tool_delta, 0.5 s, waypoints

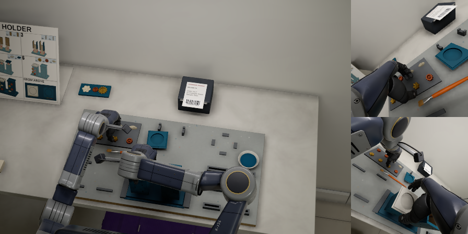R -140 1469 859, -1 100 -1, 18 1 98, 78, tips 15 0 125, 24 93 126, 6 93 125, -9 40 59, -21 38 56. L -245 1554 1051, 1 100 0, -18 0 -98, 35, tips 15 -22 124, 24 -71 125, 6 -72 125, -10 -41 66, -22 -39 60. Base. Camera 1621, -1 81 58, 100 2 0

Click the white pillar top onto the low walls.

R501499486498498500501t500500500i500501500m500501500r500500505l500501503 L500500500500500500499t500500500i500500500m500500500r500500500l500500500 B500500500
